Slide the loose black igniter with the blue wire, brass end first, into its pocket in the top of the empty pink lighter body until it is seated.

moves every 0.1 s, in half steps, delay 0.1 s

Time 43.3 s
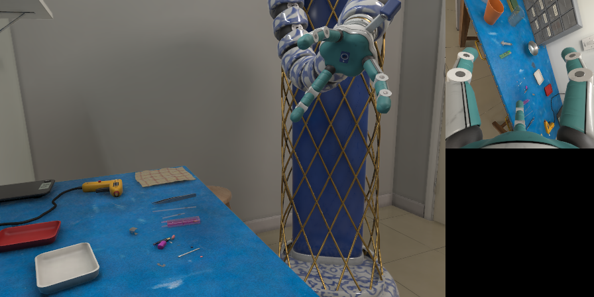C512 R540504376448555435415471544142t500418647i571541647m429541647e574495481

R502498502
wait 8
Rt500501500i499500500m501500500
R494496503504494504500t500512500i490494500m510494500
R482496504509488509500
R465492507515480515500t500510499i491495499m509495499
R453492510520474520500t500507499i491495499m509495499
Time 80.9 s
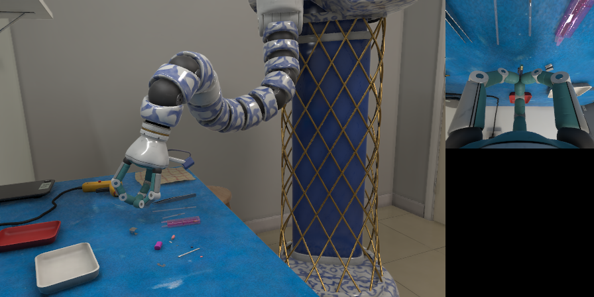C512 R452562414467593488486482403002t500490633i508506633m494503632e491517483

R533538445498508504500e563504448
R519530468
R511516485
R504502496i497495497
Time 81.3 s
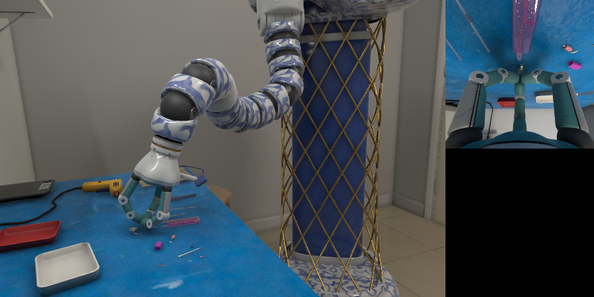C512 R457568404464593489482482403002t500490633i508506633m494503632e501518473

hold
R502496500500500502500
hold
hold
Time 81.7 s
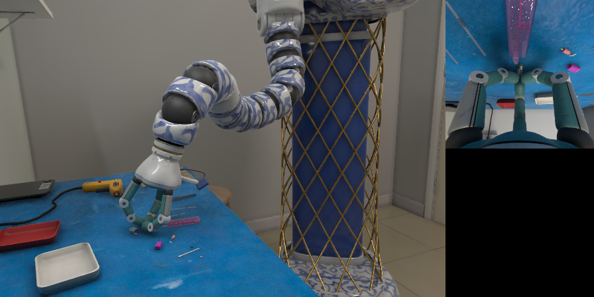C512 R458569404463592489482481403002t500490633i508506633m494503632e502518473

hold
R502498502
hold
R504500504500504500500
R508502505500508502500
R514502505
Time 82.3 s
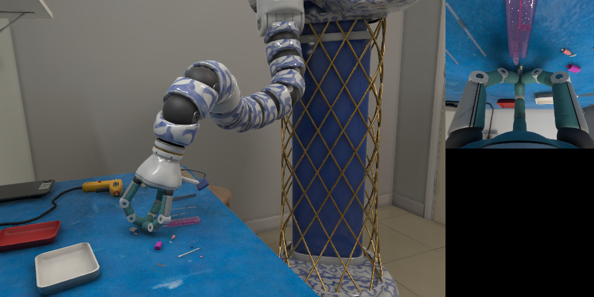C512 R458569404463592490481481404002t500490633i508506633m494503632e502518473

R518500506
R518498506
R516496505
R514498505
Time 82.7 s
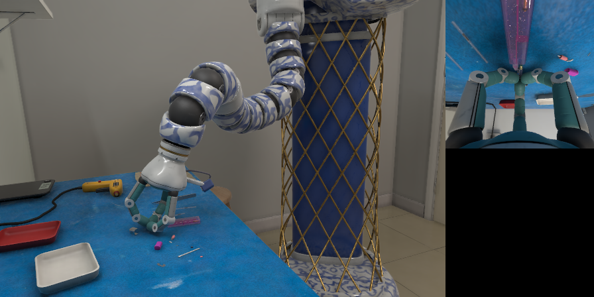C512 R460569405462592490479481404002t500490633i508506633m494503632e503519474

R514498505500500498500
R512502505501500494500
R512504503501500492500
hold
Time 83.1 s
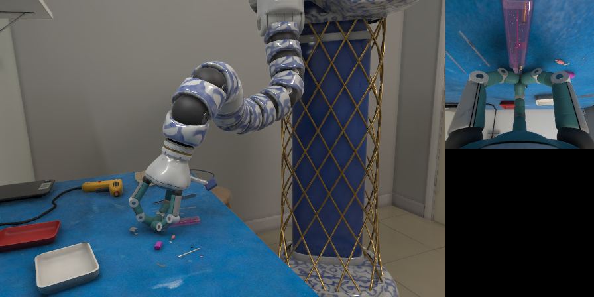C512 R462570405463593490478481404002t500490633i508506633m494503632e503519474

hold
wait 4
R500498502
hold
hold
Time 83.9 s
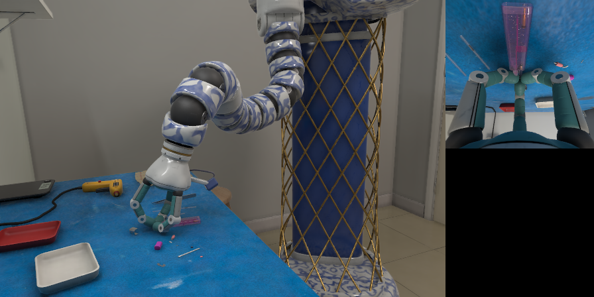C512 R463570405465593491478482404002t500490633i508506633m494503632e502519474

R502498502t500501499i498497498
Rt500501500i499500500m501500500
Rt500498500i502501500m498501500
Rt500495500i504502500m496502500
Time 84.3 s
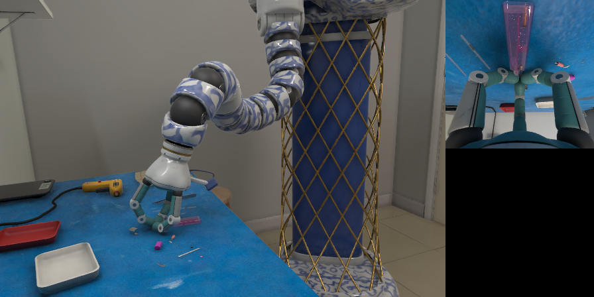C512 R462570405465593491478482404003t500489633i509506633m494504632e502519474

Rt500490500i508504499m490506500
Rt500493500
Ri505502500
Rt500498500m497502501
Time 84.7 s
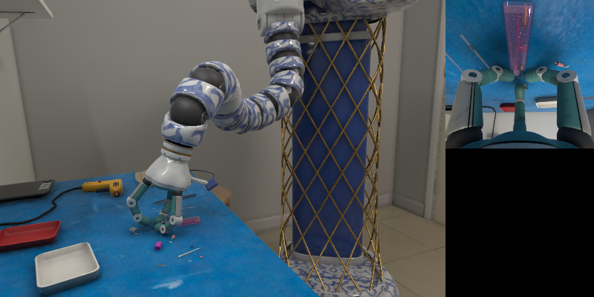C512 R462570405465593491478482404020t500481633i515510632m486508632e502519474

hold
Rt500499500
hold
R500496502
R498496500t500498500i501500500m498501500
R496494500
R496490500t500494500i506503500m494503500
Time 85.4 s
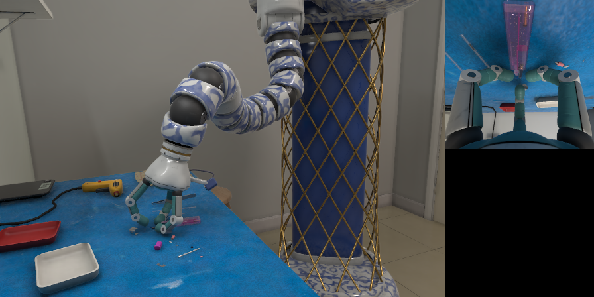C512 R462570405465593491478482404023t500480633i517510633m483510633e502519474

R498484502
R502482502503500492500
R508488503506496480500t500499500
R512494505509494469500e486452473
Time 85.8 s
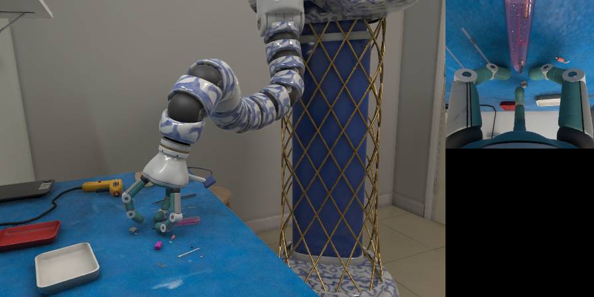C512 R462569405466594491478483404035t500474633i522512633m478513633e502518474

R514498505510490463500e485448470
R516498505510490463500
R514498505510490463500
R516502505509492469500e498458458
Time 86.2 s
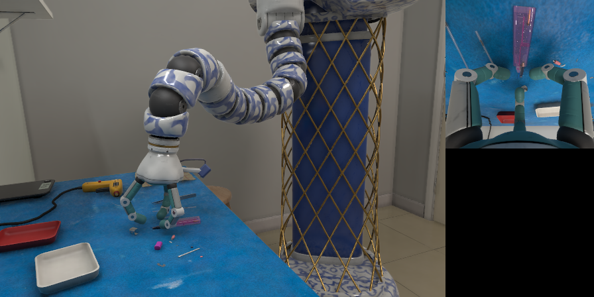C512 R464568406485599495479492402036t500474633i523513633m478513633e499510469

R512504503506496480500e507468467
R508506505e514480479
R502506504
R502506500500500500500
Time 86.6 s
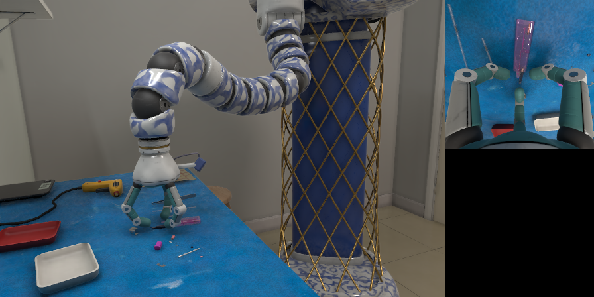C512 R466569407499600499482499402036t500474633i523513633m477513633e499505464

R502502500
hold
hold
hold
hold
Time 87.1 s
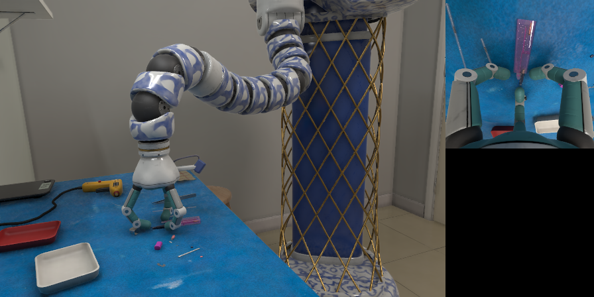C512 R466570407500600499482499402036t500474633i523513633m477513633e500505464

R504502500500506500500
R506504499500510500500
R510504501500510500500
R512500501
R514498503
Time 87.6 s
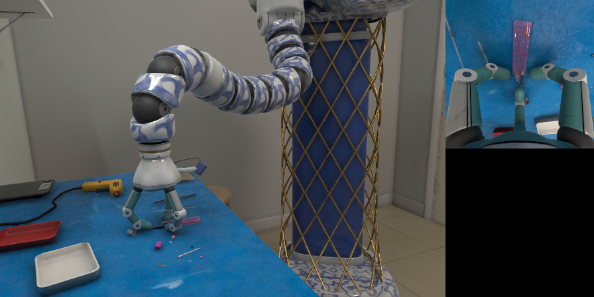C512 R467571407500600499477499403036t500474633i522513633m477513633e501505464

R514498505
R516498505
R516498505
R518498506
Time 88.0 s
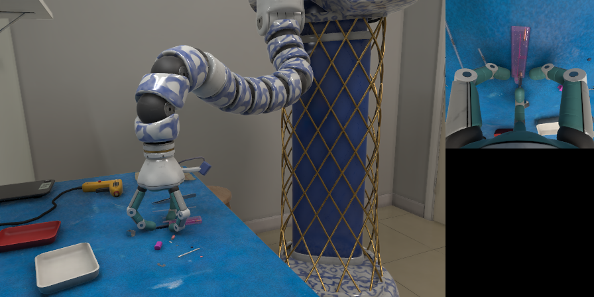C512 R469571407500600499477499403036t500474633i522513633m477513633e502505465

R516500505
hold
hold
R500498502
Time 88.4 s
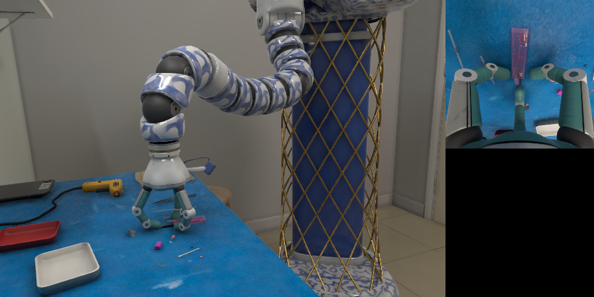C512 R471571408500600499477499403036t500474633i522513633m477513633e502506466

R496498500500498500500
R496498500500490500500
R498498500500480500500
R500498502500472500500
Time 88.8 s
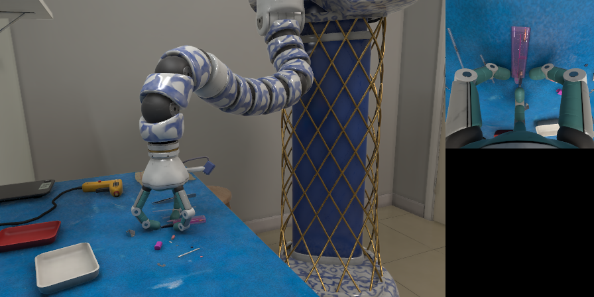C512 R470571407500600499479499402036t500474633i522513633m478513633e502506466

R502498502500470500500
R500498502500478500500
hold
hold
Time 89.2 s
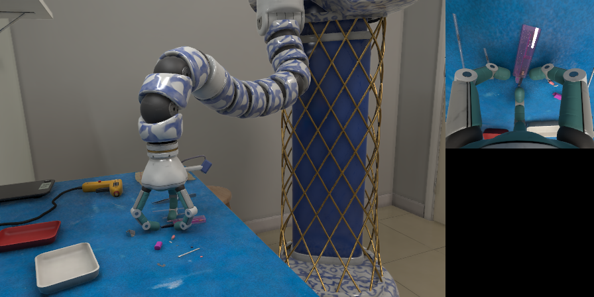C512 R470571408500600500494500400036t500474633i522513633m478513633e500507466

R504498500
hold
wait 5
R504498502500506502500
R506498503500514502500
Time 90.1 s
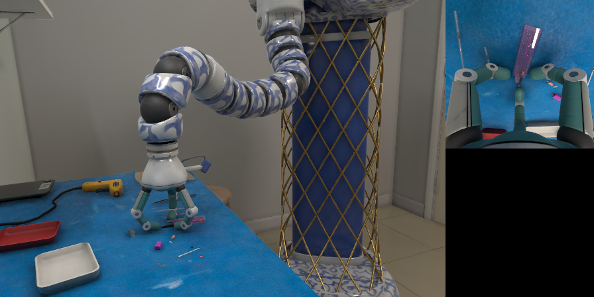C512 R470571407500600500495500400036t500474633i522513633m478513633e500507466

R506498503500520500500
R506498503500522500500
R506498503498518500500
R508498503498516500500
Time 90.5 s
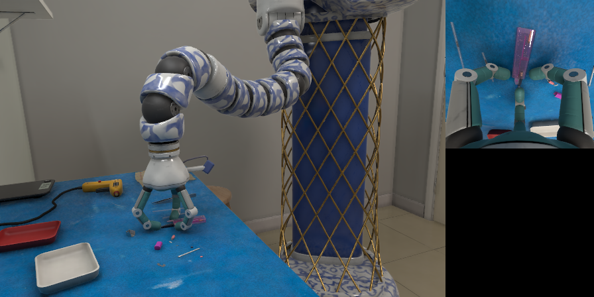C512 R471571408500600500484499401036t500474633i522513632m478513633e501507466

R510498505500512500500
R512498503500510500500e500504502
Re498506502
R504498502
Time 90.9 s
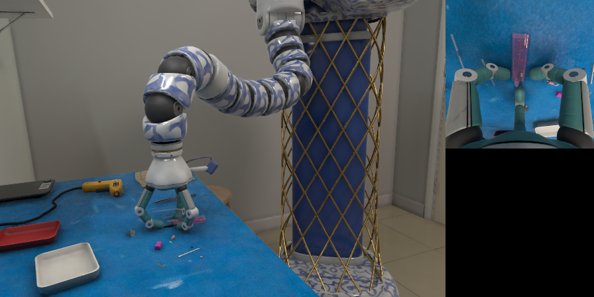C512 R472571408500600499477499403036t500474633i522513633m478513633e501507467

hold
hold
hold
R504498500500502500500
R506498503500504500500
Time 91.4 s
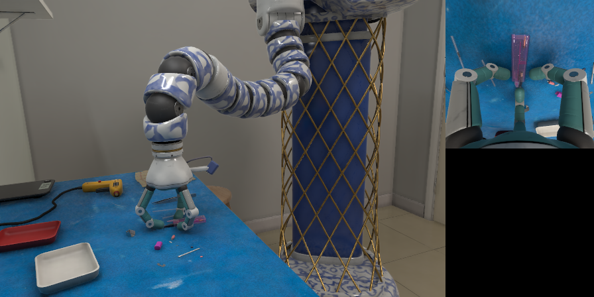C512 R472571408500600499477499403036t500474633i522513633m478513633e501507467

R510498503500506500500
R510498503
hold
hold
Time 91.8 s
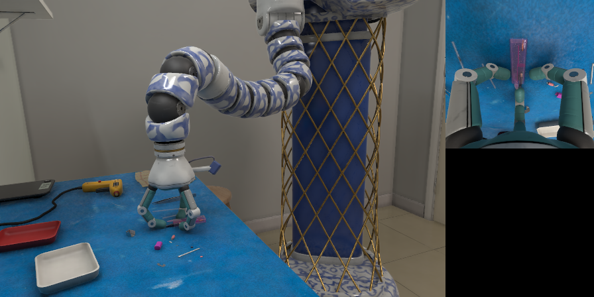C512 R473571408500600499475499403036t500474633i522513633m477513633e502507468

R498498502500496500500
R496498502500490500500
R496498502500482502500
R500498500500478502500
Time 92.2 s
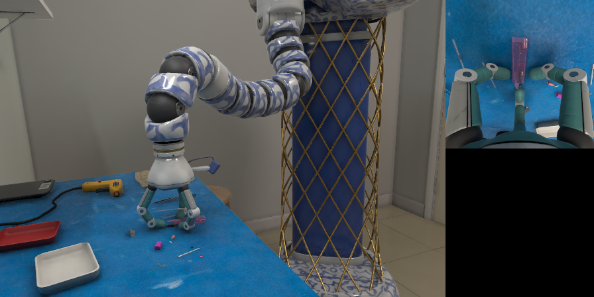C512 R473571408500600499477499403036t500474633i522513633m478513633e501507468

R502498500500474500500
R502498502500476500500
R502498502500482500500
hold
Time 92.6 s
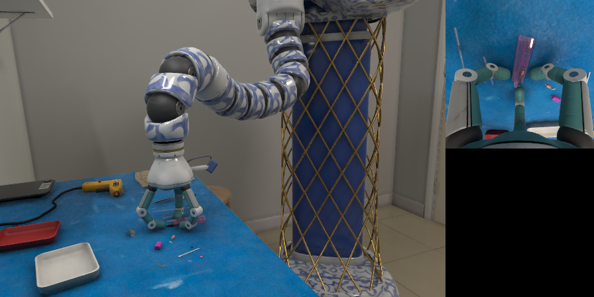C512 R473571408499600499493499400036t500474633i523513633m478513633e500509468

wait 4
R502498502
hold
hold
R504498504500498500500
R508498505500496500500
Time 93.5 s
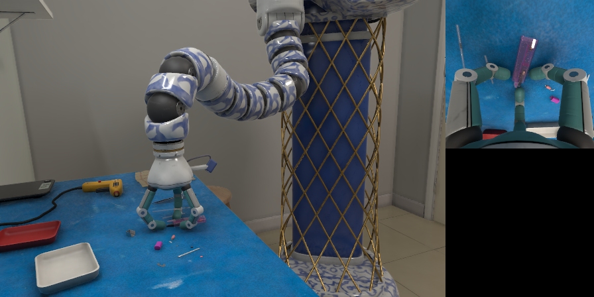C512 R473571408499600499494499400036t500474633i523513633m478513633e499509468

R510498505500498500500
R512498505500502500500
R512498503500504500500
R510498503500504500500
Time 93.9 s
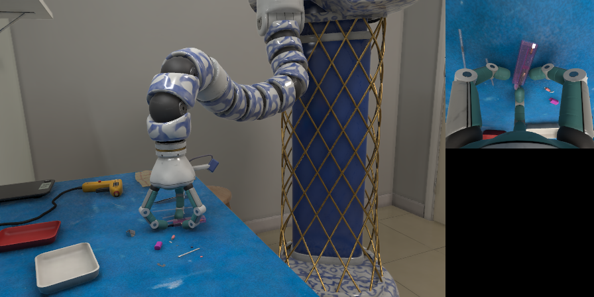C512 R474571409500600499494499400036t500474633i522513633m478513633e499509469

R508498503
hold
hold
hold
R498498500t500501500i499500500m501500500
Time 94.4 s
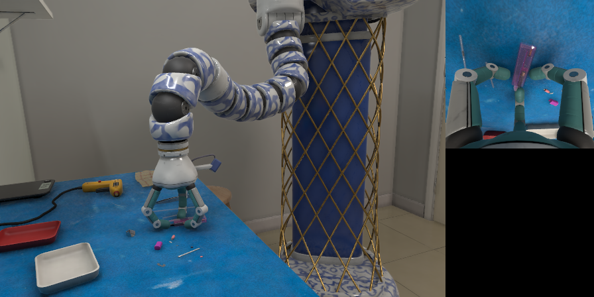C512 R475571409500600499493499400036t500474633i522513633m478513633e499509470

R494498499t500503499i497498499m503498499
R494498499
hold
Rt500501500i498499499m502499499
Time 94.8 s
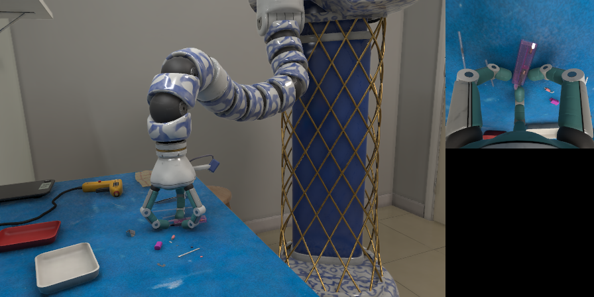C512 R474572409500600500493499400030t500477632i520511632m480511632e499509469

Rt500503501i496498501m504498501
Rt500503501
Rt500499500i501500500m499501500
R502494502t500500499i499499499m501500499
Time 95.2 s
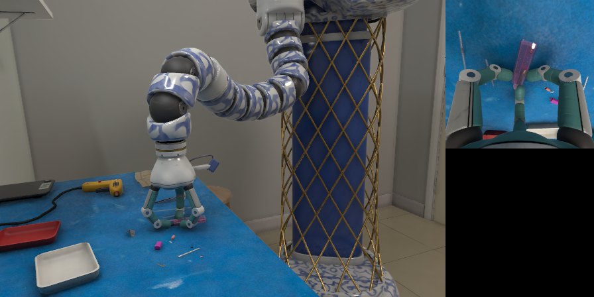C512 R474571409500600499493499400026t500478633i518510633m483510633e499509469

R502488502i499499498
R502478502t500503499i497498499m502498499e504484496
R502472500i498499499e513474491
R502474498503498506500e532472481
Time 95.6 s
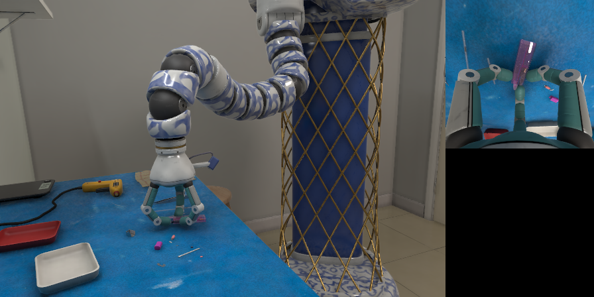C512 R474570409500600499493499400024t500479632i517510632m484510631e499508469

R504480498509496513500m501499500e552474465
R504480498518494524500i498498499e579476449
R506478499523492530500e595478431
R510476499529490535500e603486425
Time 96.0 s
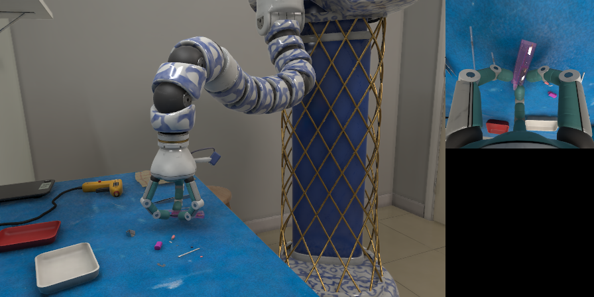C512 R473566409492600505495505400023t500479632i517511632m484509632e506503465

R508478501531490537500e599498427
R508476501530490539500e597506433
R508476497530490539500e597510435
R506476499530490539500e596508439
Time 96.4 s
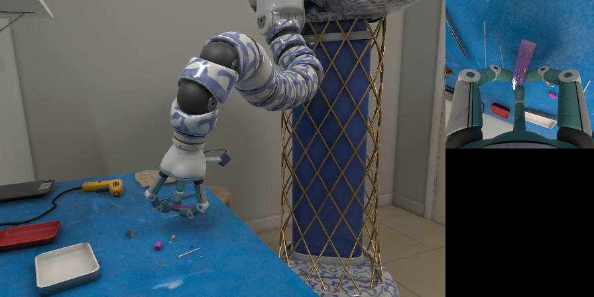C512 R474563409471594520498521402023t500479632i516510632m484509632e522502454

R506476499530490539500e596508443
R506476499530490539500t500502499i499497499m502500499e593504446
R508476499528490539500e589504452
R506478497525492534500e574500463
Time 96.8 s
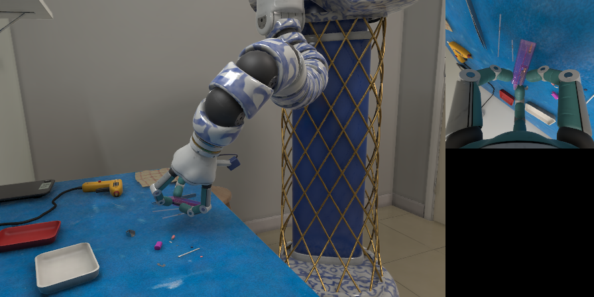C512 R474558409449578535497539408023t500479632i517510632m485510631e541503442

R506486499520492526500e555502473
R504488500
hold
R502496500502500504500
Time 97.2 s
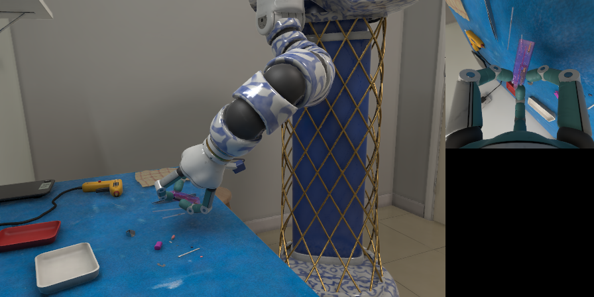C512 R474557409439569539495546411023t500479632i517510632m485510631e548503439

hold
Rm500499500
R502498502
R500498502496500498500e498488500
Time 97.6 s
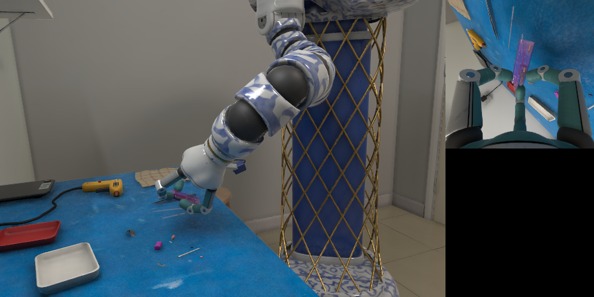C512 R474556409438568540494546412023t500479632i517510632m485510631e549503439

R500502502493502491500e494468499
R500504502487504485500e492440501
R500508502484506480500e486424497
R502510504482506476500
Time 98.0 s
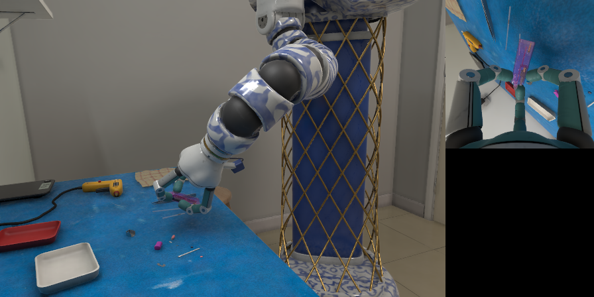C512 R473557409443573537496543410023t500479632i517510632m485510631e548499439

R502510502478506474500
R502514504475508470500
R498514504471508465500
R497518506471510463500
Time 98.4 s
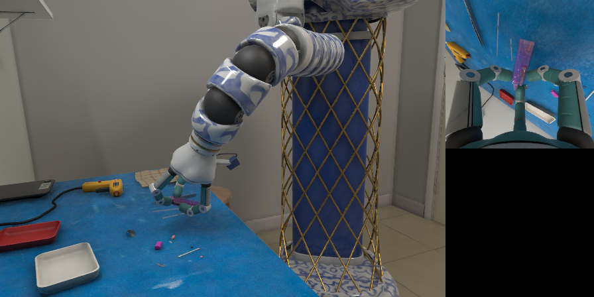C512 R474560409457585530497532405023t500479632i517510632m485510631e544486440

R498516504469510463500
R499518506469510463500
R497516506471510467500e418436535
R500514504477508472500e415438526
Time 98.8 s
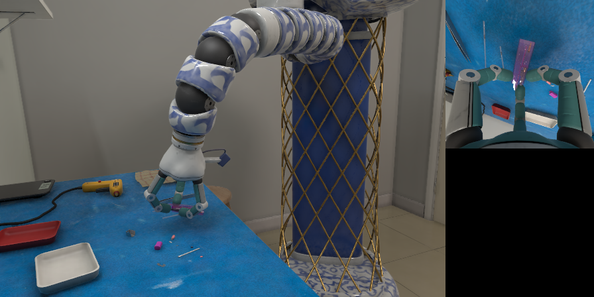C512 R473564409478596516497516401023t500479632i517510632m485509631e532473444

R500512504480506476500e415440526
R502508500482504476500e415446526
R500506498482504478500e421464525
R498510500486504481500
